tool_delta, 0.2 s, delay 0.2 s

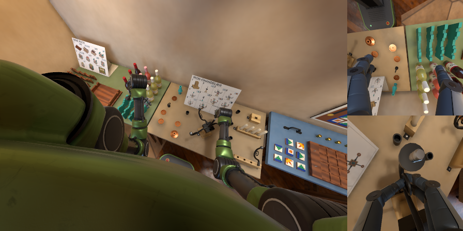R 393 898 354, 36 92 -17, 22 -26 -94, 0, tips 0 -7 144, 12 4 146, -12 4 146. L -229 684 434, 3 100 -2, -82 4 56, 126, tips 0 75 145, 12 -74 147, -12 -74 147. Base. Camera 1828, 0 91 42, 100 0 0

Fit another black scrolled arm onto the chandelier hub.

R494496516500496499500t500516492i500483491m500483490 L500500500 B500500500
